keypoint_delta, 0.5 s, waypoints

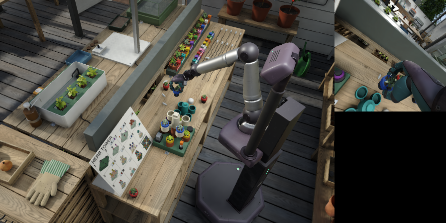R 93 1245 1271, 0 100 0, -88 0 47, 40, tips 15 17 124, 23 72 126, 6 73 125, -10 42 56, -22 42 51. Base. Camera 1461, 2 75 66, 100 -3 0

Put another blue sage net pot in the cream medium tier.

R465462323489500508511500489t501512498i499494499m500494498r500500500l500500500 B500500500
